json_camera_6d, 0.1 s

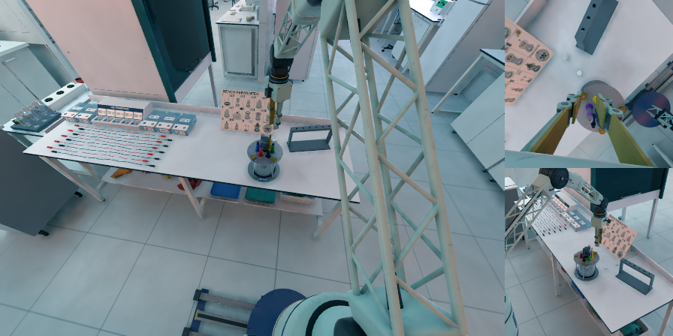R 119 -251 1021, 0 64 77, 42 70 -58, 37. Base. Camera 945, 0 -63 -78
{"arm": {"position": [0.119, -0.251, 1.021], "rotation": [0.906, -0.327, 0.270, 0.424, 0.699, -0.576], "gripper": 0.037}, "base": [0.000, 0.000, 0.000]}

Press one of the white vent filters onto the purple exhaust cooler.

{"arm": {"position": [0.123, -0.252, 1.045], "rotation": [0.961, -0.215, 0.175, 0.277, 0.747, -0.604], "gripper": 0.037}, "base": [0.000, 0.000, 0.000]}
